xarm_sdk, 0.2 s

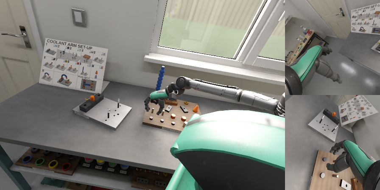R 355 -559 73, -1 -1 -100, 99 16 -1, 41, tips 15 19 124, 24 74 126, 6 75 125, -9 41 66, -21 39 60. L 555 -38 489, 0 0 -100, -100 0 0, 96, tips 15 12 123, 21 -106 124, 4 -106 125, -13 -107 122, -28 -104 102. Base. Head -53 26. Camera 135 -74 489, 45 -72 -53, -79 -60 14
right.set_servo_cartesian([355.2, -559.2, 73.0, -179.7, 0.3, 99.3])
right.set_gripper_position(361)
right.move_thumb(15.1, 18.6, 124.3)
right.move_index(23.8, 73.6, 125.7)
right.move_middle(5.9, 75.0, 125.4)
right.move_ring(-9.5, 40.5, 66.2)
right.move_little(-21.0, 39.0, 59.9)
left.set_servo_cartesian([555.4, -38.2, 488.5, 180.0, -0.1, -90.0])
left.set_gripper_position(850)
left.move_thumb(15.1, 12.0, 123.1)
left.move_index(21.1, -105.7, 124.2)
left.move_middle(4.0, -106.2, 125.3)
left.move_ring(-12.5, -106.9, 121.5)
left.move_little(-28.1, -104.4, 102.2)
base.move(0.0, 0.0, 0.0)
head.move(-53.4, 26.3)

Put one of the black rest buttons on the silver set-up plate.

right.set_servo_cartesian([355.0, -559.3, 73.3, -179.6, 0.3, 99.2])
right.set_gripper_position(337)
right.move_thumb(15.1, 20.6, 124.3)
right.move_index(23.8, 72.3, 125.7)
right.move_middle(5.9, 72.0, 125.4)
right.move_ring(-9.5, 40.7, 66.2)
right.move_little(-21.4, 38.7, 60.1)
left.set_servo_cartesian([555.4, -38.2, 488.4, 180.0, -0.1, -90.0])
base.move(-0.1, -0.1, 0.0)
